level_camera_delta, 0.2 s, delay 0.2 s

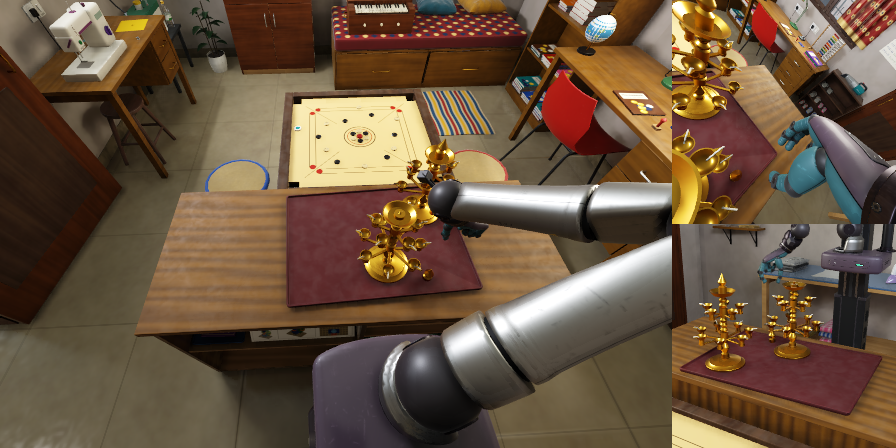R 315 656 440, 0 100 -1, 90 0 44, 41, tips 15 19 124, 23 75 125, 6 75 125, -10 40 66, -22 39 59. Base. Head -6 54. Camera 1718, 0 81 58, 100 0 0

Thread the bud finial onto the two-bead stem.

R501608499501430501501t500500500i500500500m500500500r500500499l500500500 B500500500 E500500
